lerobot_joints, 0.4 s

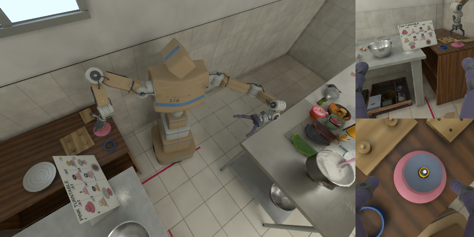R joints 15 126 -53 132 -65 -13 -39, 68 -639 129, -23 -44 -87, -89 45 1, 99, tips 0 -58 146, 0 58 146. L joints 84 59 -57 63 -84 68 114, 435 292 368, 8 -99 -7, -100 -7 -5, 126, tips 0 75 146, 0 -74 147. Torso joints 498. Base. Camera 786 -300 1235, -48 20 -85, 27 96 7
{"right_j1.pos": 15.3, "right_j2.pos": 125.9, "right_j3.pos": -53.3, "right_j4.pos": 131.8, "right_j5.pos": -65.1, "right_j6.pos": -13.4, "right_j7.pos": -39.0, "right_grip.pos": 78, "right_thumb_x.pos": 0.0, "right_thumb_y.pos": -57.8, "right_thumb_z.pos": 146.1, "right_index_x.pos": 0.0, "right_index_y.pos": 57.6, "right_index_z.pos": 146.4, "left_j1.pos": 83.7, "left_j2.pos": 58.8, "left_j3.pos": -57.4, "left_j4.pos": 62.6, "left_j5.pos": -83.9, "left_j6.pos": 68.5, "left_j7.pos": 114.1, "left_grip.pos": 100, "left_thumb_x.pos": 0.0, "left_thumb_y.pos": 74.5, "left_thumb_z.pos": 146.0, "left_index_x.pos": 0.0, "left_index_y.pos": -74.1, "left_index_z.pos": 146.5, "t1.pos": 498.4, "forward.pos": 0.0, "left.pos": 0.0, "turn_left.pos": 0.0}

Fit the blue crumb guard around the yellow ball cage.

{"right_j1.pos": 11.7, "right_j2.pos": 122.0, "right_j3.pos": -40.2, "right_j4.pos": 132.2, "right_j5.pos": -67.5, "right_j6.pos": -12.7, "right_j7.pos": -48.8, "right_grip.pos": 79, "right_thumb_x.pos": 0.0, "right_thumb_y.pos": -58.0, "right_thumb_z.pos": 146.1, "right_index_x.pos": 0.0, "right_index_y.pos": 57.7, "right_index_z.pos": 146.3, "left_j1.pos": 83.7, "left_j2.pos": 58.9, "left_j3.pos": -57.4, "left_j4.pos": 62.6, "left_j5.pos": -83.9, "left_j6.pos": 68.4, "left_j7.pos": 114.1, "left_grip.pos": 100, "left_thumb_x.pos": 0.0, "left_thumb_y.pos": 74.6, "left_thumb_z.pos": 146.0, "left_index_x.pos": 0.0, "left_index_y.pos": -74.1, "left_index_z.pos": 146.5, "t1.pos": 498.4, "forward.pos": 0.1, "left.pos": 0.2, "turn_left.pos": 0.0}
